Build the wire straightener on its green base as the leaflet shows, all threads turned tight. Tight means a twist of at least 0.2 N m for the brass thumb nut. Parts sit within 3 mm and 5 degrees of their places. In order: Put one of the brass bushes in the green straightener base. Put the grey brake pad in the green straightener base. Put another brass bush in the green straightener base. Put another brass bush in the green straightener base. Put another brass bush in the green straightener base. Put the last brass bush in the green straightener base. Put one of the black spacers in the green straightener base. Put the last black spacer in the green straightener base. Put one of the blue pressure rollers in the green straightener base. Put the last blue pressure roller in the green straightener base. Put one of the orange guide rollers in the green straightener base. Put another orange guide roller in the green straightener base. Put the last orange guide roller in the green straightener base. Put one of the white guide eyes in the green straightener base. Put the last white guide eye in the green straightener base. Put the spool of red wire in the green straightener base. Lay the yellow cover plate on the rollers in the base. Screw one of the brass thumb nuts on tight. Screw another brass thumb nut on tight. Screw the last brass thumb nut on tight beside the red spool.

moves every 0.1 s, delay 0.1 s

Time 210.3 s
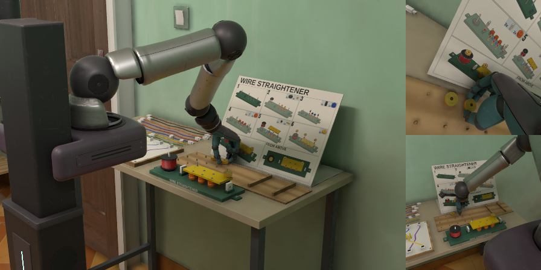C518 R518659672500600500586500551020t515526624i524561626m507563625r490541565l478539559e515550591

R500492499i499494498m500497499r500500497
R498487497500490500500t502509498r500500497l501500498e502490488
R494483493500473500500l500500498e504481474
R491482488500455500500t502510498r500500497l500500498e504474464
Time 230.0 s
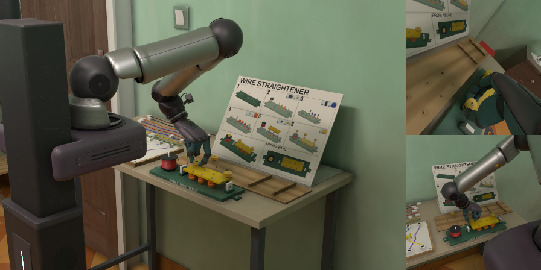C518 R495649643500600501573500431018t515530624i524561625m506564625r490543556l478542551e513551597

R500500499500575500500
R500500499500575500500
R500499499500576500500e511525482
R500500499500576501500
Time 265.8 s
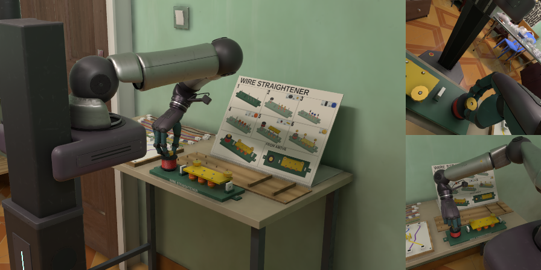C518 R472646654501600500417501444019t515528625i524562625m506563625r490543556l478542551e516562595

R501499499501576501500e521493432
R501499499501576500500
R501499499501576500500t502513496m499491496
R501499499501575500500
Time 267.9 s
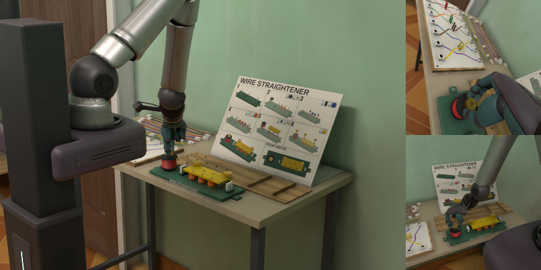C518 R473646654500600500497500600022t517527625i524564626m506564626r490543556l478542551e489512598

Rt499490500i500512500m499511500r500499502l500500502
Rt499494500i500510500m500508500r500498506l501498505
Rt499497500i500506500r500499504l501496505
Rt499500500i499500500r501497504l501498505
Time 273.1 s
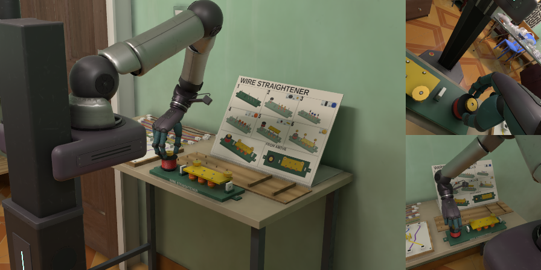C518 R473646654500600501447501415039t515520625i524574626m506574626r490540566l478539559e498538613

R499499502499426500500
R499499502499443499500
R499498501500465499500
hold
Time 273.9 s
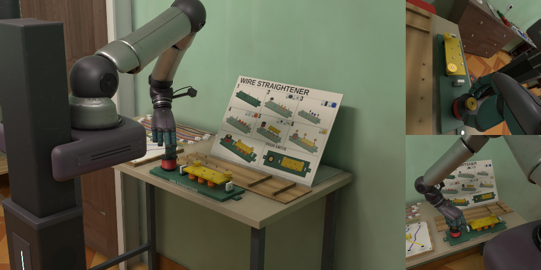C518 R473646655500600500516500401039t515520625i524574626m506574626r490540566l478539559e489537620

Rt500506500i500494500m500494500
Rt499506500i500494500m500494500
Rt499506500i500494500m500494500
Rt500505500i500494500m500494500
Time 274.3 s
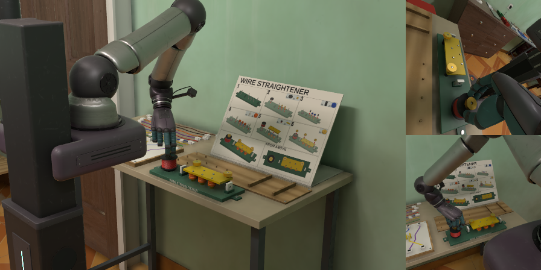C518 R473646655500600500516500401025t515527625i524567626m506567626r490540566l478539559e489537620

Rt500505500i500494500m500494500
Rt500501499i500498499m500498499
Rt501506498i499497499m500497498
Rt501511497i499495498m500495497r500500497l501501498
Rt501514496i499493498m500493497
R500499499501501500500r500500497l501501497
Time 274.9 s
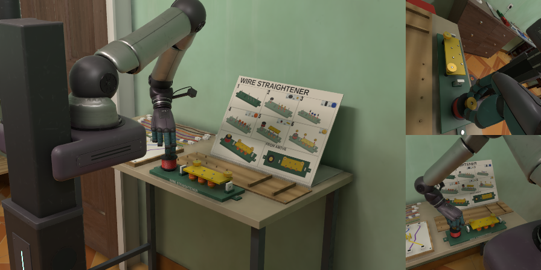C518 R473646655500600500516500401019t515529624i524564625m506564625r490540564l479539558e489537620

R500499498501519500500r500500497
R501499498501541500500l500500498
R501499498500560500500r500500497l500500498
R500499498500570500500t501511498i499495499l500500498
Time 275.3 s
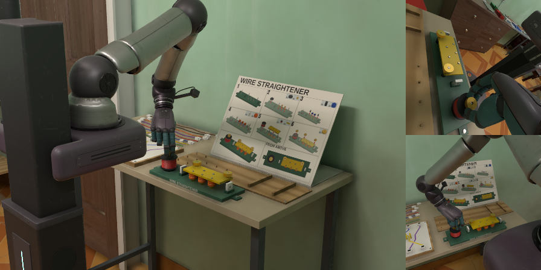C518 R473646654501600501491501400019t515530624i524563625m507564625r490540561l479540555e493538618

R500499498500574501500t502509498i499496499m499494498r500501497l500501498
R499499498500575501500t502509498i499497499l500501498
R499499498500575501500t502510497r500501498l500501498
R499499498500576501500r500501498l500501498
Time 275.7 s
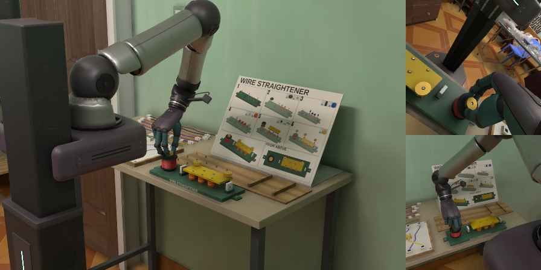C518 R473646654501600500422501437019t515529625i524563625m506564625r490541558l478541553e502537606

R499499498500576501500t502512497i499496499
R499499498500576501500t501511497r499501499
R499499499500575500500t502512497r499501499
R499499499500575500500t502513496i499496499
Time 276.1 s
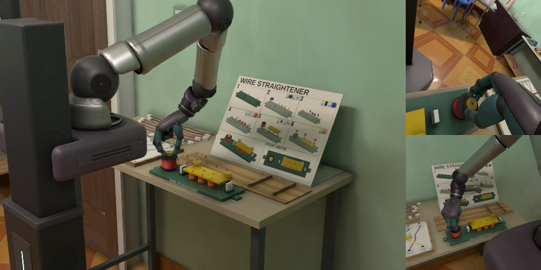C518 R472646654500600499401500515019t515529624i524562625m506563625r490542556l478542551e508530591

R498499499501576500500t502514496m500494498
R499499499501576500500r500501500
R499499500501576500500m500495498
R499499500500575500500e502501496
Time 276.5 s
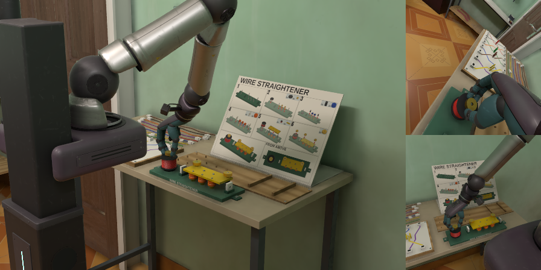C518 R472646654499600499445500583019t515528624i524562625m506563625r490543556l478542551e508525582

R499499499500575499500
R499499499500575499500
R499499499500575499500e498523540
R499499499500575499500
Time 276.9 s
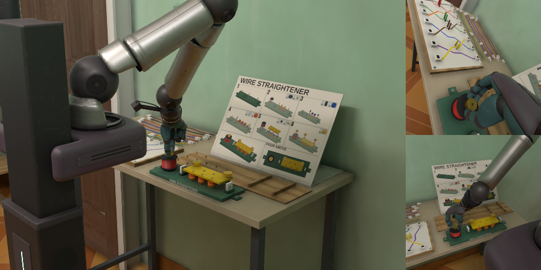C518 R472646654498600500525501597019t514528624i523561625m506563625r490543556l478542551e509529587

R499499499499575498500e487529558
R499499500499575498500
R498499500499575498500
R498499500499575499500e484533546
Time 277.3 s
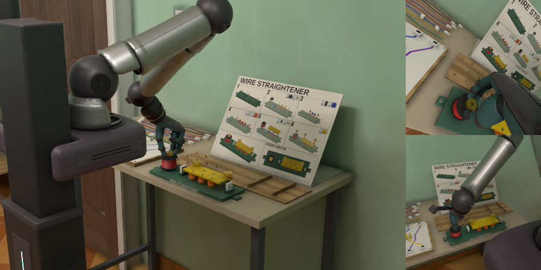C518 R472646654499600501588501547019t514528624i523562625m506563625r490543556l478542551e504537604

R499499500499575499500
R499499500499575500500
R499499500499575500500e495533520
R499499500499575500500
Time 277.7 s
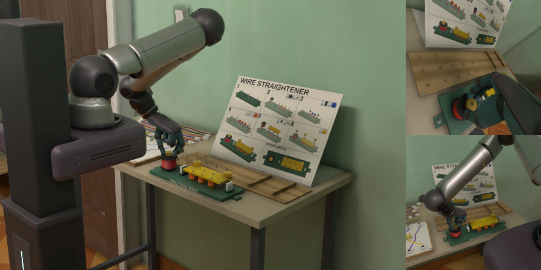C518 R473646654499600501595501467019t514528624i523562625m506563625r490543556l478542551e501547613

R499499500499575500500
R499499499500575500500
R499499499500576500500e514525489
R500499499500576500500t502512497m500495498
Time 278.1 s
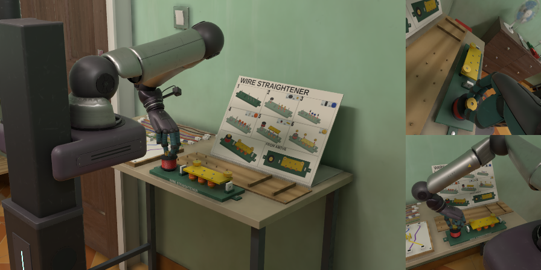C518 R473646654500600501530500405019t515529624i524562625m506564625r490543556l478542551e503555614

R500499499500576500500t502509498i500497499m500496499
R500499499500575501500
R500499498500575501500
R499499498500576501500t501511497i499496499m500494498
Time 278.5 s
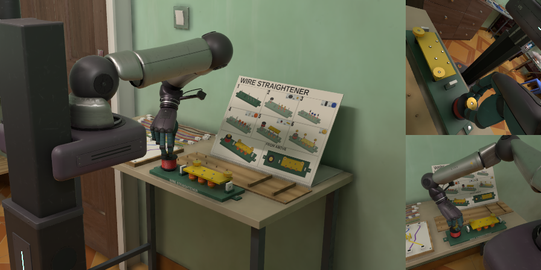C518 R473646654501600500450501413019t515529624i524563625m506564626r490543556l478542551e511560604

R499499498500576500500t501509498i499497499m500495498
R499499498500576500500t501511497i499496499m500495498e525497438
R499499498500576501500t502512497m500494498
R499499499501576501500t502514496i499495499
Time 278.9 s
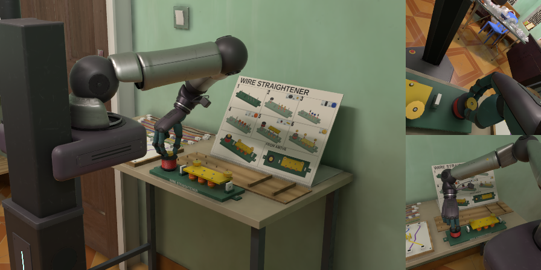C518 R473646654501600500405501468019t515529624i524562625m507564625r490543556l478542551e519559586

R499499499501576501500
R499499499501575501500m499494498
R498499499501574501500t502512497i499496499
R497500499501571501500t502513497
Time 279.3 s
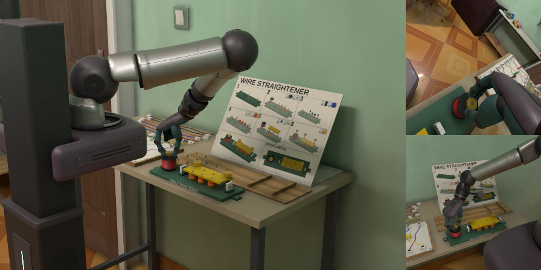C518 R472646654501600499413501549018t515529624i524562625m506564625r490543556l478542551e520547571

R496500499501569501500
R497500499501566501500e421405579
R500497500501559500500
R503497500502541498500
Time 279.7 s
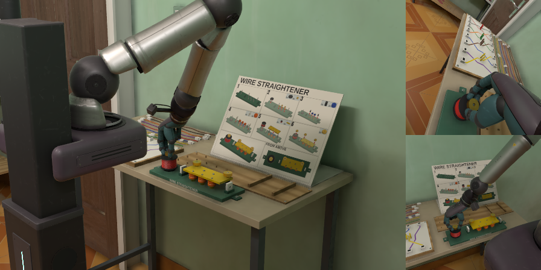C518 R471647654498600498469501595017t513530624i523559625m506564625r490543556l478542551e501518589

R503497500
R502497499501509498500i500499499m500492497
Rt502511497
R501498500t501508498i500499500m500493498
